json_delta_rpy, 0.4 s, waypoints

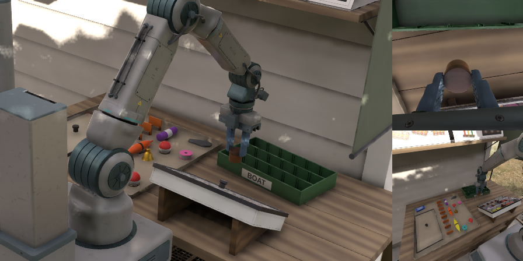R 545 -55 118, 0 0 -100, -9 -100 0, 36. Base. Camera -867 -868 895, 76 51 -41, 58 -81 7

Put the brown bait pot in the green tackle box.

{"arm": {"position": {"x": 57.8, "y": -151.3, "z": -19.0}, "rotation": {"roll": -0.3, "pitch": 0.1, "yaw": -2.9}, "grip": 0.26}}
